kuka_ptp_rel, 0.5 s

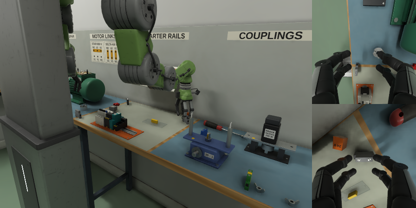R joints -12 15 44 37 139 119 -88, 587 -93 51, 0 0 -100, -51 -86 0, 47, tips 19 -34 147, 18 29 147, -18 27 147, -18 -27 147. L joints 59 -20 84 46 124 142 -115, 292 547 140, 0 0 -100, 100 0 0, 61, tips 19 38 147, 18 -39 147, -18 -39 147, -18 38 147. Torso joints 735. Base. Camera -328 -606 439, 75 58 -30, 62 -79 1

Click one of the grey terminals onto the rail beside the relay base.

R: PTP_REL {A1 0.03, A2 0.16, A3 -0.67, A4 -0.03, A5 0.45, A6 -0.78, A7 0.41}
R: GRIP(19.6)
R: SET_thumb({thumb_x 0.0, thumb_y 20.8, thumb_z -6.7})
R: SET_index({index_x 0.0, index_y -30.2, index_z -13.7})
R: SET_middle({middle_x 0.0, middle_y -28.7, middle_z -12.9})
R: SET_ring({ring_x 0.0, ring_y 29.2, ring_z -12.9})
L: PTP_REL {A1 -0.06, A2 0.04, A3 -0.02, A4 -0.02, A5 -0.03, A6 0.01, A7 0.04}
L: GRIP(61.2)
